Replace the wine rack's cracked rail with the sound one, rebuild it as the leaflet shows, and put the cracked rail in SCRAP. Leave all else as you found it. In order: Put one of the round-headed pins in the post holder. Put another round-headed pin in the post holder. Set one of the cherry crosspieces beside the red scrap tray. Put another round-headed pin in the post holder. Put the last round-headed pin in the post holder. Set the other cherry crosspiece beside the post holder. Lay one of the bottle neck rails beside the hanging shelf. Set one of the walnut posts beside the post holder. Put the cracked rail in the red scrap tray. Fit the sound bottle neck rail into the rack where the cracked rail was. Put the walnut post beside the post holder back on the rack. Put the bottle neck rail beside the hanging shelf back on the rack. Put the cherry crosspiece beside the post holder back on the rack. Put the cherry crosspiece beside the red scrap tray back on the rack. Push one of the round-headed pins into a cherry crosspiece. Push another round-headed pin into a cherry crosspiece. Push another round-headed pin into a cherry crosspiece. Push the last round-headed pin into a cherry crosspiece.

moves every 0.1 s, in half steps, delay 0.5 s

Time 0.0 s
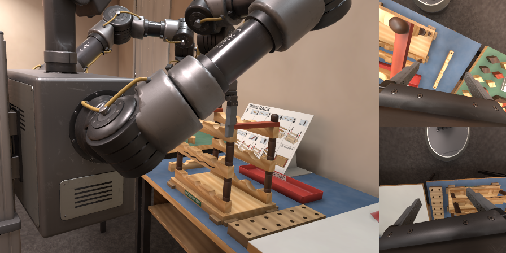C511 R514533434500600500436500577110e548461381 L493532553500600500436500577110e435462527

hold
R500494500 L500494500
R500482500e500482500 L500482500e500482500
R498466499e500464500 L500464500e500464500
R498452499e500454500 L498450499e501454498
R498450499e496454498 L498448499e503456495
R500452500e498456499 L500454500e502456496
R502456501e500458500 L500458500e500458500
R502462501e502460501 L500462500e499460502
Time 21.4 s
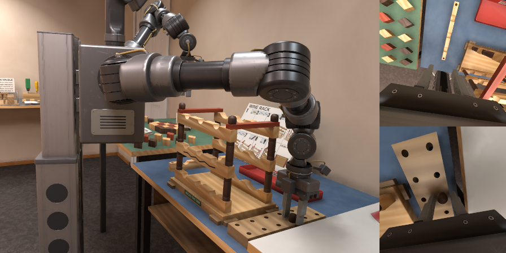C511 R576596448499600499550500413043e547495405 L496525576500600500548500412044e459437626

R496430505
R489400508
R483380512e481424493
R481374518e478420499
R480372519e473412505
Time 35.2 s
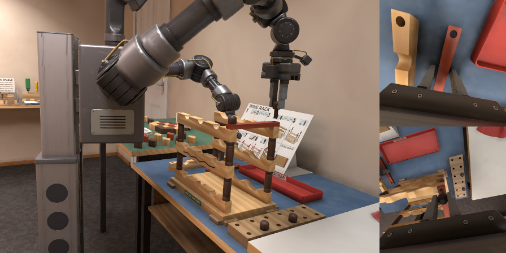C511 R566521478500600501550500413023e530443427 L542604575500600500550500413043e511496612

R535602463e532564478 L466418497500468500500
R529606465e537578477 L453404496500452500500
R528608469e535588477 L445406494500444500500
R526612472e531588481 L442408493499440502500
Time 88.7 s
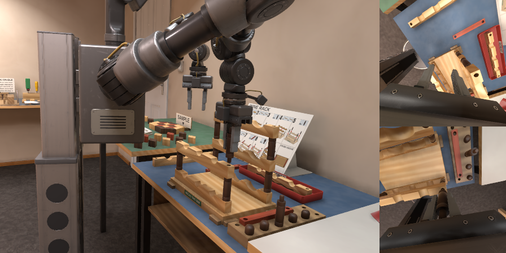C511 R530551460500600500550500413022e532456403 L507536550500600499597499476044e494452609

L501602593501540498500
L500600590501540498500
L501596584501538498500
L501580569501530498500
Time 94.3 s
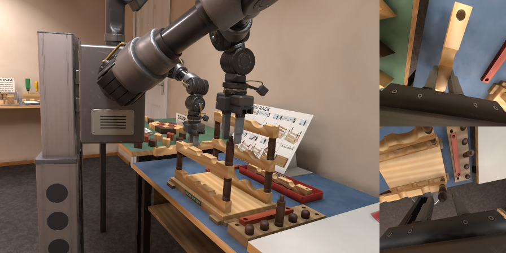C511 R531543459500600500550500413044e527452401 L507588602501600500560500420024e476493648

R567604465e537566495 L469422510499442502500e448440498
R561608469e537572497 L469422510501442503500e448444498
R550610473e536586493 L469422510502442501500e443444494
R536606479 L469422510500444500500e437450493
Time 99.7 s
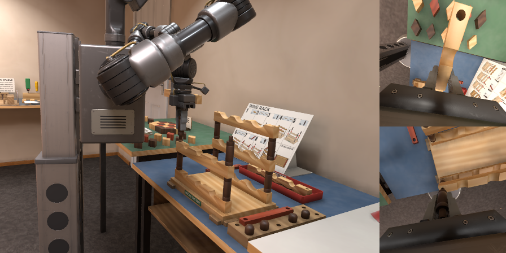C511 R494551524500600500550500413022e528453480 L485530609500600500587500550024e437458649

hold
R500508500
R500516500
R501520498
R501518498
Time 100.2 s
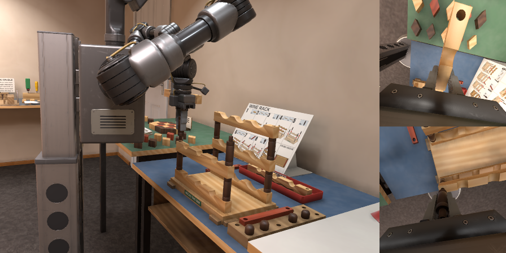C511 R494551524500600500550500413022e528454480 L485531609500600500587500550024e437458649

R500512500
hold
hold
hold
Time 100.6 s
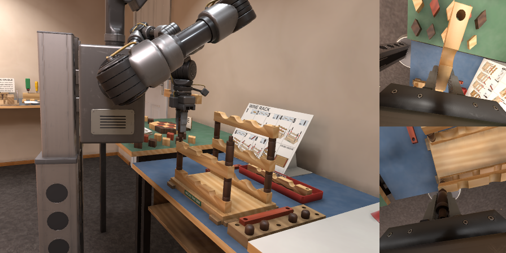C511 R494553524500600500550500413022e529455481 L485531609500600500587500550024e437458649

R501504498
R501510498
hold
R500504500500500500510
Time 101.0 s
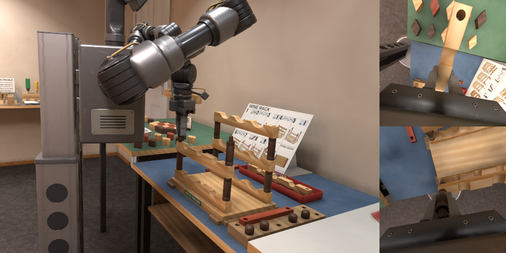C511 R494555524500600500550500413022e530457482 L485531609500600500587500550024e437458649

R498502499500500500504
R499502497500500500522
hold
R500500500
hold
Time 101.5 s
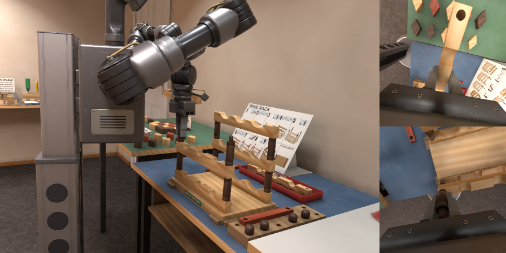C511 R494557524500600500550500413022e530458482 L485531609500600500587500550024e437458649

R500498500
R500486500
R500472500
R501458498
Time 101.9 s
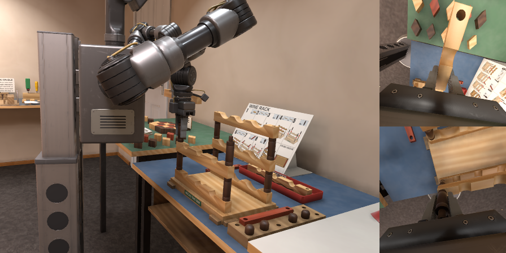C511 R494557524500600500550500413033e530458482 L485531609500600500587500550024e437458649

R499448497
R498444499
R501442498
R517440483
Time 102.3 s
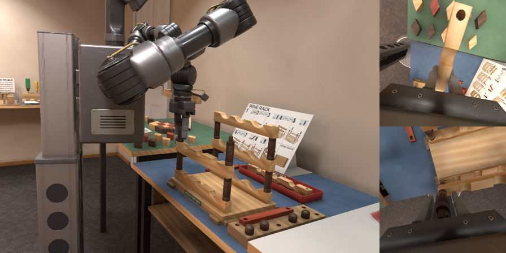C511 R494556524500600500550500413044e530457482 L485531609500600500587500550024e437458649

R535440463e497460430
R559466435
R578498413
R588520402
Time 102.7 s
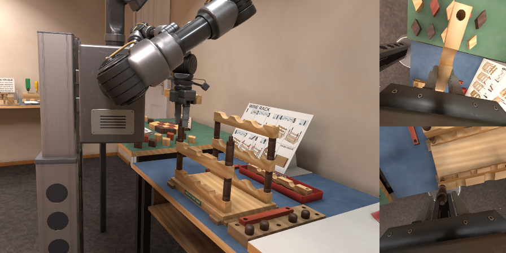C511 R494545524500600500550500413044e528450477 L485531609500600500587500550024e437458649

R592528402
R589530404e528532392
R586532405e518534394
R587532404
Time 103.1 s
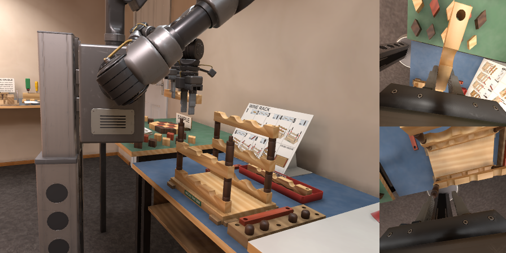C511 R501534516500600500550500413044e528443463 L485531610500600500587500550024e437458649

R589534404
R590534405e497534406
R589536403e486520416
R588538406e487526423
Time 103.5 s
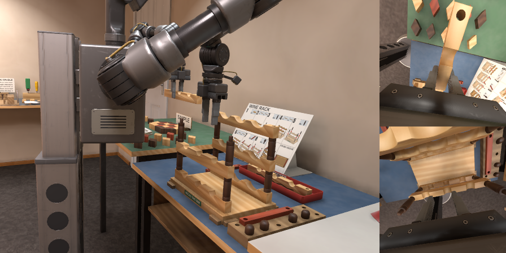C511 R520540496499600501550501413044e537450438 L485531609500600500587500550024e437458649

R583548413e496542437
R570574426e508558455
R555600444e519576469
R533620467
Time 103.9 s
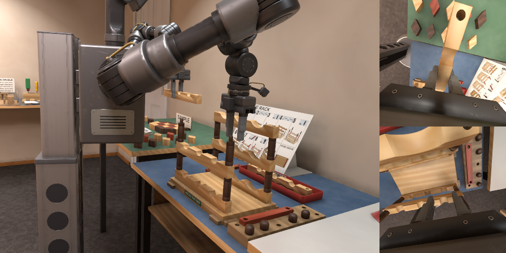C511 R538547475499600500550501413044e538459416 L485530609500600500587500550024e437458649

R515624487
R505606498
R504576502
R502546501
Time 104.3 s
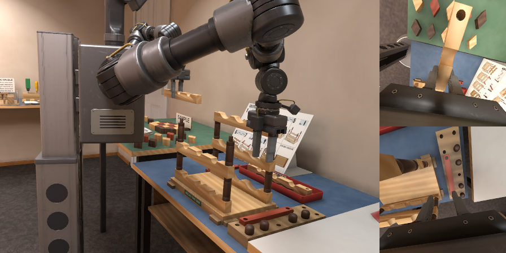C511 R555558456499600501550501413044e537468402 L485530609500600500587500550024e437458649

R499522502
hold
hold
hold
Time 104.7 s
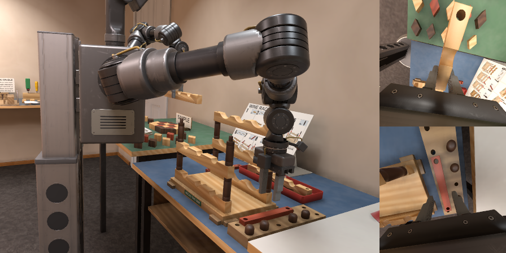C511 R559583452499600500550501413044e543485401 L485530609500600500587500550024e437458649

hold
R500512500
R501524498
R499532497
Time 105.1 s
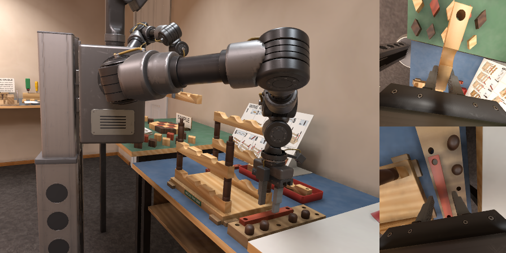C511 R559589452500600500550500413044e544489401 L485530609500600500587500550024e437458649

R500532500
R498520499
hold
R500500500
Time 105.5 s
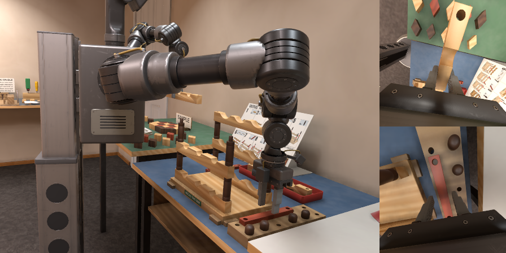C511 R559591452500600500550500413044e544490401 L485530609500600500587500550024e437458649

R500500500500500500460
R500500500500500500460
R500500500500500500460
R500500500500500500464
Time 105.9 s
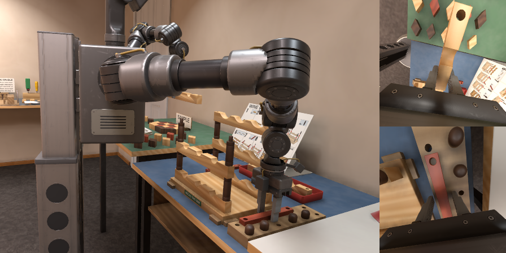C511 R559596452500600500550500413044e545494402 L485531609500600500587500550024e437458649

hold
hold
hold
hold
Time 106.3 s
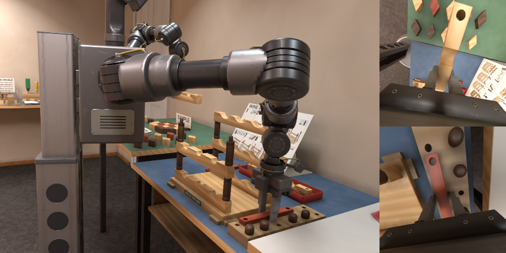C511 R559596452500600500550500413029e545494402 L485531609500600500587500550024e437458649

R498490499 L510500478
R498476499 L523500451
R503442495 L538498418
R505412489500500500500 L548498392e590444438
R507392485 L551500380e602444424
R507384485 L552500379e601454415
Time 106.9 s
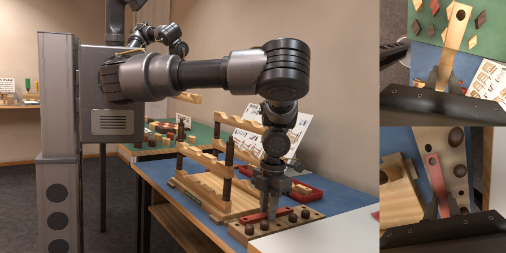C511 R559596452500600500550500413023e545494402 L485531609500600500587500550024e437458649

R507382485 L549500380
R509380486e464424488 L547498376
R508380484e460418495 L539498373
R508380484e455412501 L530500369
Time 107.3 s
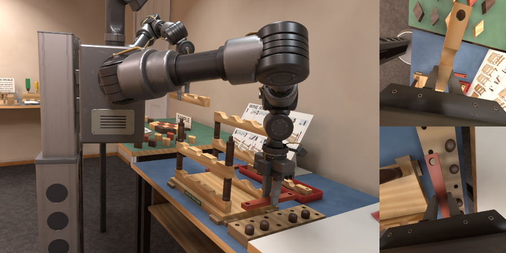C511 R560582450500600500550500413023e543487399 L494531590500600501587500550024e452449640

R505384485e455416508 L519500370
R505388485e453420511 L511500366
R503412488e461436513 L504498367
R503438493e474456514 L500500368
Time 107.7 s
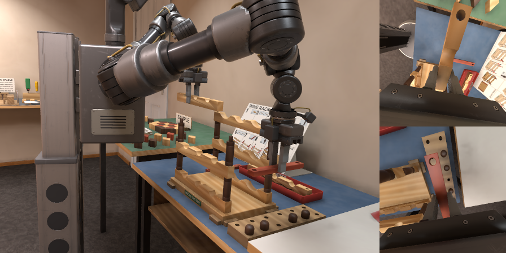C511 R562556447500600500550500413023e536472395 L504531564500600500587500550024e473440620

R504466497 L500500368
R503484499 L498502371
L499514394
R500498500 L499528418e516518419
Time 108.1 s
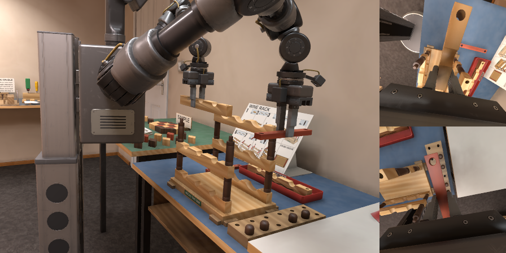C511 R563532444500600500550500413023e526454396 L507531537500600501587500550024e488437596

L500526458
L499516488
L502508501
L501504503
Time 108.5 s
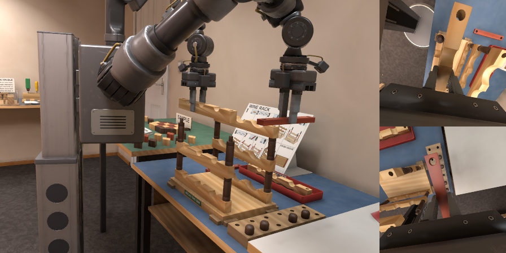C511 R563526443500600500550500413023e522448397 L507532509500600500587500550024e494437570

L500502500
hold
hold
hold
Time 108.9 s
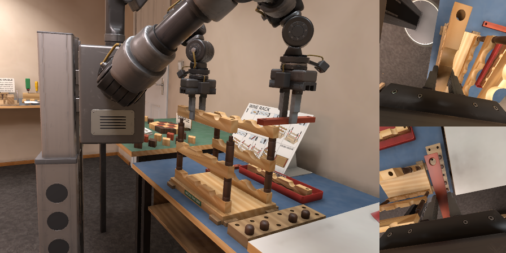C511 R563526443500600500550500413023e522448397 L507537501500600500587500550024e497440559

hold
hold
hold
L499498502
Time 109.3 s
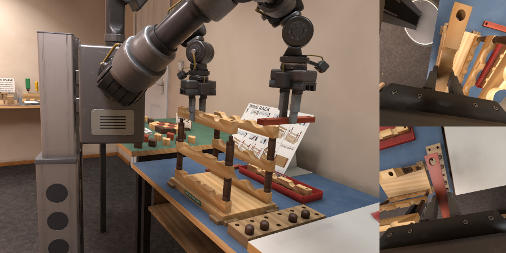C511 R563526443500600500550500413023e522448397 L507538501500600500587500550024e498441559

hold
hold
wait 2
L498508499
L498516499
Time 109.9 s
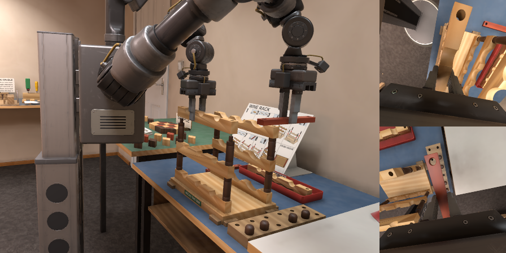C511 R563526443500600500550500413023e522448397 L507537501500600500587500550024e498441559

L500518500
L500516500
L498510499
hold
hold
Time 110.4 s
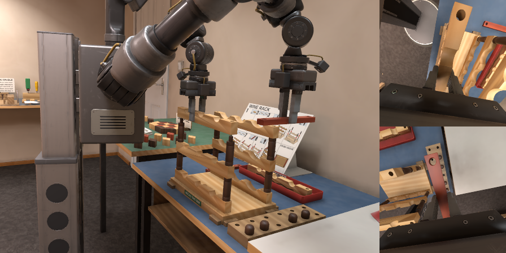C511 R563526443500600500550500413023e522448397 L506539501500600500587500550024e498441559

L499504502
L499510502
L500508500
L500504500500500500510
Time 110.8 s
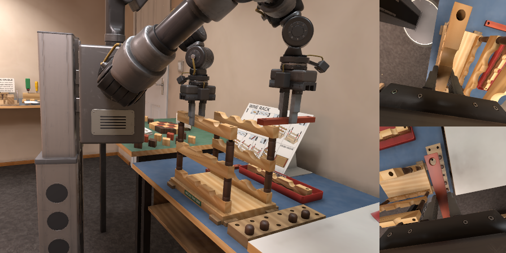C511 R563526443500600500550500413023e522448397 L507542501500600500587500550024e500443558

L500500500500500500504
hold
hold
hold
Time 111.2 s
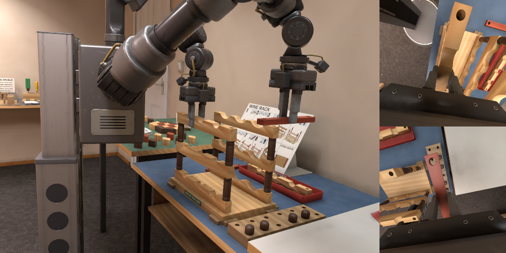C511 R563526443500600500550500413023e522448397 L506543502500600500587500550024e500444558

hold
L500500500500500500516
hold
hold
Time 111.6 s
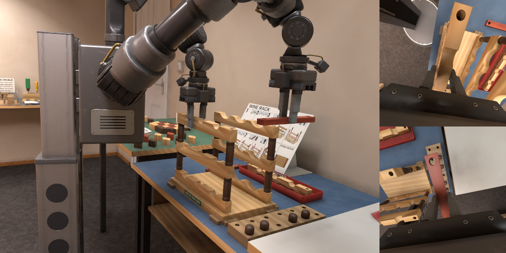C511 R563526443500600500550500413023e522448397 L506543501500600500587500550028e500444558

hold
hold
hold
hold
L500492500
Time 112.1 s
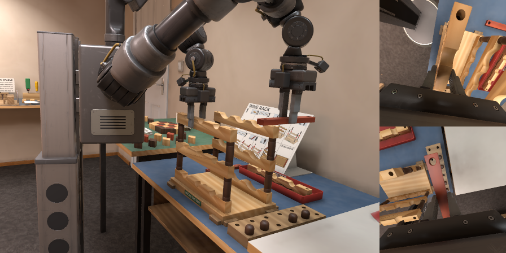C511 R563526443500600500550500413023e522448397 L507543501500600500587500550037e500444558

R499500502 L499480502
R491500514 L499466502
R481500531 L500456504500502500500
R468500555 L509444524500514500500
R458502575 L524438549500530500500e462460548
R451504587 L537452577500546500500e466466564
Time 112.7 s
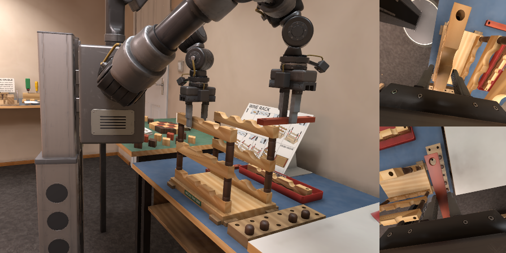C511 R563526443500600500550500413023e522448397 L507542501500600500587500550044e500444558

R451506587 L544474595500556500500e476480575
R461516570 L547492603500562500500e483492574
R471528548 L549498602500564500500e483496569
R485528524 L550500601503562499500
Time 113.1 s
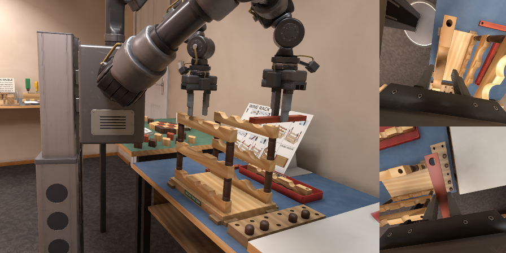C511 R559526451500600500550500413023e523447400 L508532504500600500590500543044e496439562

R495520506 L548502600503562499500
R500510500 L548506602501564498500
R500504500 L548514602500562500500
L548534602501560498500e501516540
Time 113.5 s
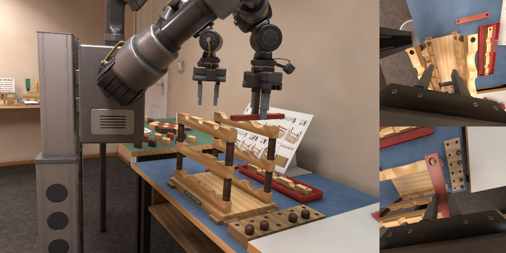C511 R549529468500600499550499413023e526445410 L518527525500600499600500503044e490434577

L545556594501558498500e517534543
L537582577501550498500e539566553
L531608561503538499500e552588553
L523622546503528499500e555602548
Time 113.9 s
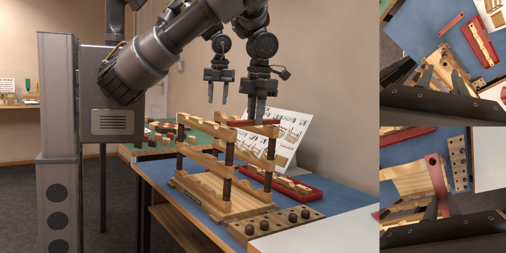C511 R548533469500600500550500413023e529447412 L528528546500600499591500458044e488435591

L517626534500522500500e550602539
L512626526500518500500e547606533
L510628520501514498500e541606526
L509628518501512498500e536612523
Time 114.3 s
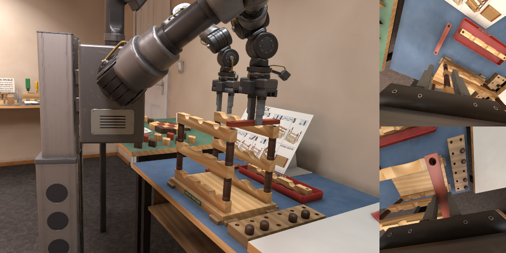C511 R548533469500600500550500413023e529447412 L537542565500600500568500426044e491443601

L508624515501510498500e529612518
L505604509e521586507
L503574504499502497500e512552497
L501542498499502497500e508532497
